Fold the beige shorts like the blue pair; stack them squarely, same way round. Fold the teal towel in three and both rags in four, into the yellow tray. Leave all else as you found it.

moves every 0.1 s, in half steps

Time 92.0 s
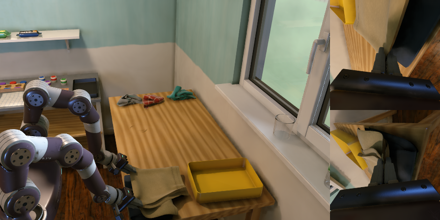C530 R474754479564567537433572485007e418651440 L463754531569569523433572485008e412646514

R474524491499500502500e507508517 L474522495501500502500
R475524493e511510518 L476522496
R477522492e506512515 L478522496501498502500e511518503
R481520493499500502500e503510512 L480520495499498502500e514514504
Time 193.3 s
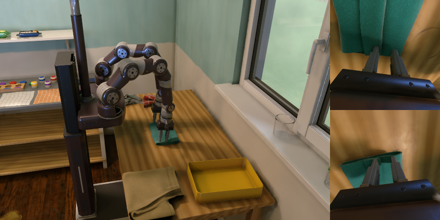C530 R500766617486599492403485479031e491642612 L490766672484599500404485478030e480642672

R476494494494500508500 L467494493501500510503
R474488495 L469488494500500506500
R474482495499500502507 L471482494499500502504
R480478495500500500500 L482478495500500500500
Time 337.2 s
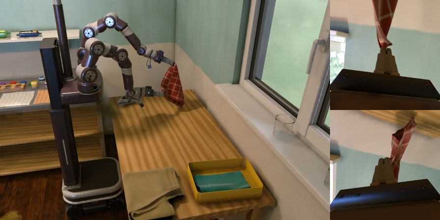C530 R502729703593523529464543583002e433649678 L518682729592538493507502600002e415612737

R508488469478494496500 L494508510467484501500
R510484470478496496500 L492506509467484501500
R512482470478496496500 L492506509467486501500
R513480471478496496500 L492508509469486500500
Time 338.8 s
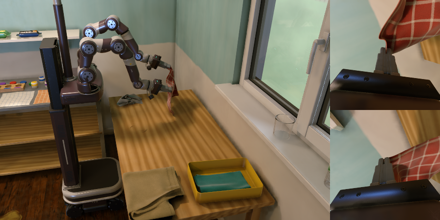C530 R515710683592532523462589527002e433630662 L513692736593536498469583546002e417616739

R517468487473496499500 L489514505467484501500
R518466489473496499500 L491514505467484501500
R518466491472494497500 L490516503469486500500
R518466491474494497500 L490514503471486502500
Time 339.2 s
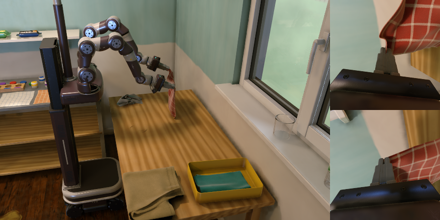C530 R520703680591536520463593506002e431624660 L511696736593537500464591521002e418617739

R517468493479496498500 L490514503473486501500
R513474494483498499500 L492510502477490500500
R508480498487498499500 L494506502484494501500
R504486499492498500500 L496502501490496501500
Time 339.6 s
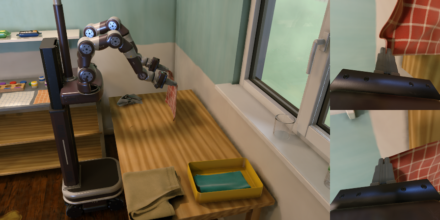C530 R523699679591537517463593494002e430621660 L510698737592538501462592505002e419618739

L496500501
hold
hold
hold
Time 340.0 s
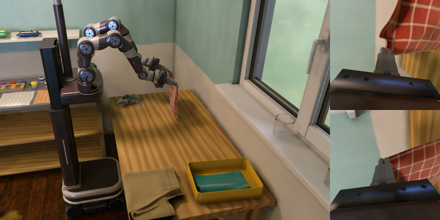C530 R523698679591537517463593493002e430620659 L510699737592538501462592504002e419618739

hold
hold
R498498501
hold
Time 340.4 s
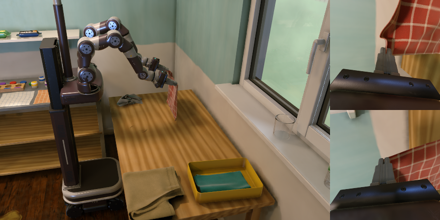C530 R523698679591537517463593493002e430620659 L510699737592538501462592504002e419618739

hold
hold
hold
hold
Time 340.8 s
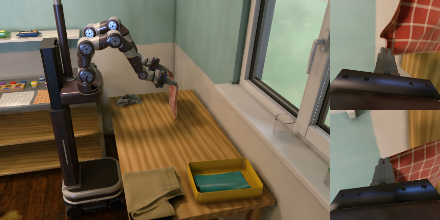C530 R523698679591537517463593493002e430620659 L510699737592538501462592504002e419618739

hold
hold
hold
hold
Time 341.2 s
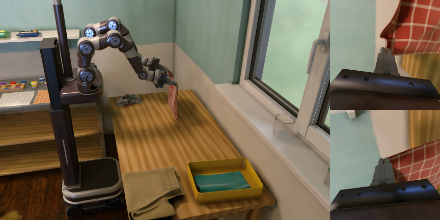C530 R523698679591537517463593493002e430620659 L510699737592538501462592504002e419618739

hold
hold
hold
hold
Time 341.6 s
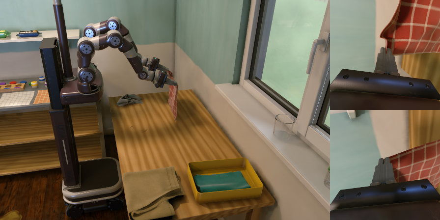C530 R523698679591537517463593493002e430620659 L510699737592538501462592504002e419618739

hold
R496498499498502501500 L499498498500502500500
R493498498498504501500 L499498498500506500500
R488496495500506500500 L501498498498510501500
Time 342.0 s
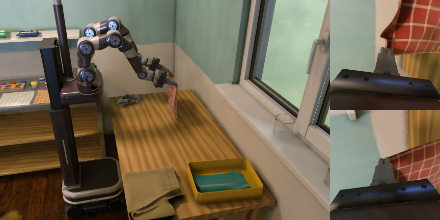C530 R523698679591538516463593493002e430620660 L510699737592538499462592505002e419618739

R485496492500508500500 L501500496498516501500
R484496488500510500500 L500500494498520501500
R482496487501510502500 L502500491498522501500
R479496485499510502500 L502500491498522501500
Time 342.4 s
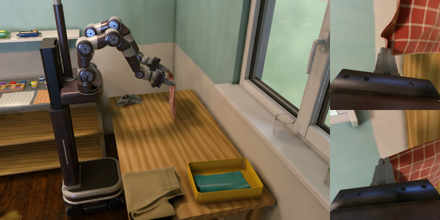C530 R519698676592539509462592496002e427618660 L511699735591539484462592510002e420619743

R479498483499512502500 L499502490499522502500
R478498481498512501500 L499500488499522502500
R476498480498512501500 L499500488498522501500
R476496480500512500500 L499500488498522501500
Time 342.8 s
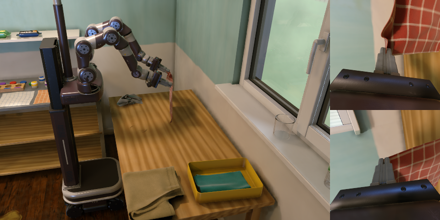C530 R514698672592539501461592499002e425617661 L512700732586540469463592515002e421620746

R476496480501512502500 L499500488498522501500
R476498480501510502500 L498500486499522502500
R474498480499510502500 L496500487499522502500
R471500479499508502500 L494500487501516502500
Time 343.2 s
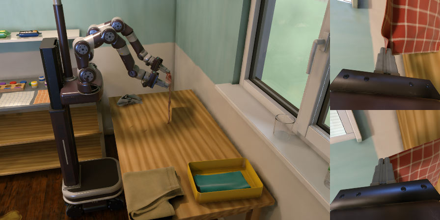C530 R510697669591541495460591502002e422615660 L512700730580541457464591519002e423621749

R471500479501504502500 L492500486501508502500
R471500477501502504500 L483500484501502504500
R470498475499502504500 L474502480503500503500
R468498474499500504500 L467502478503500503500
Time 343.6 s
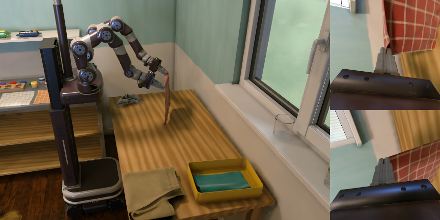C530 R503697663590543493457590503002e418612658 L508701726578543455463590522002e422620748

R468500474500500506500 L462502477501500504500
R471500477 L462502477501500504500
R473500479501500504500 L467500478503500503500
R479498483 L473500485
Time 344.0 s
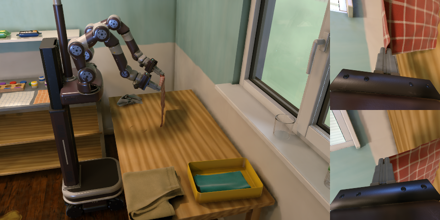C530 R497698658588546493454589503002e413610655 L500701721577546456460589523002e419617745

R486498487 L480500489501502502500
R492498494 L490500494
hold
hold
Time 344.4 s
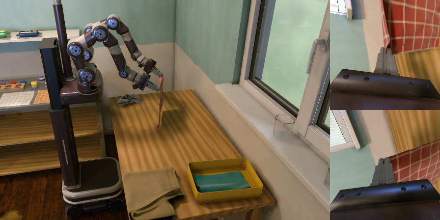C530 R496698657588546493454589503002e412610654 L499702720576547455460589524002e418616744

hold
hold
hold
hold
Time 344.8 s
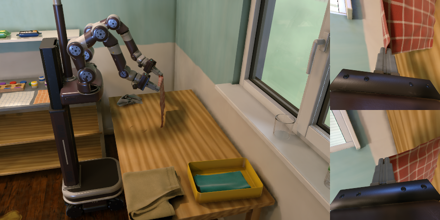C530 R495698657588546493454589503002e412610654 L498701720576546455460589524002e418616744

hold
hold
hold
hold
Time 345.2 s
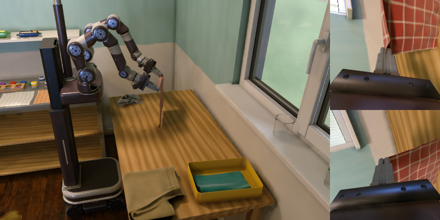C530 R496698657588546493454589503002e412610654 L498701720576546455460589523002e418616744

hold
hold
hold
hold
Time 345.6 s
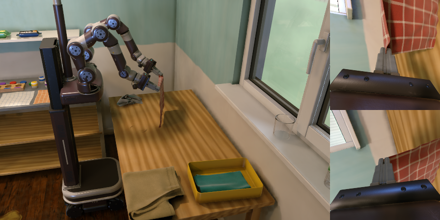C530 R496698657588546493454589503002e412610654 L498701720576546455460589523002e418616744

hold
hold
hold
hold
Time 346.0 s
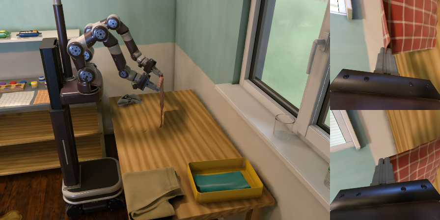C530 R496698657588546493454589503002e412610654 L498701720576546455460589523002e418616744

hold
hold
hold
hold
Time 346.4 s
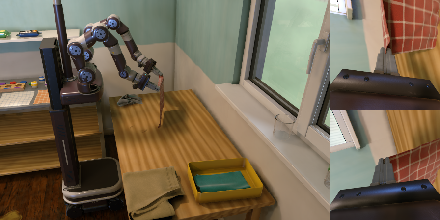C530 R496698657588546493454589503002e412610654 L498701720576546455460589523002e418616744

hold
hold
hold
hold
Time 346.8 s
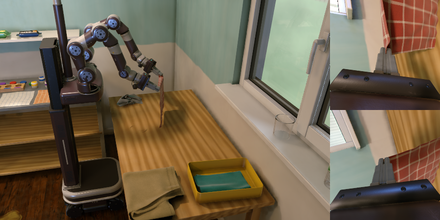C530 R496698657588546493454589503002e412610654 L498701720576546455460589523002e418616744

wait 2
R502504499 L502502501
R508510498501502502500e520506505 L509508502
R516516498e537506506 L515516502e509506502
R522520496e545510506 L521520502502498499500
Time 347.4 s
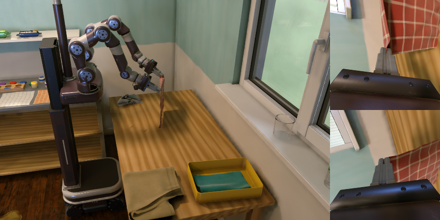C530 R498700657588547493453588504002e417610655 L501703720576547455460588524002e420618745

R526526497e549516505 L525526501
R528530496e547526505 L529530500
R529532498e544528502 L529532500500500500500
R529530498 L529530500
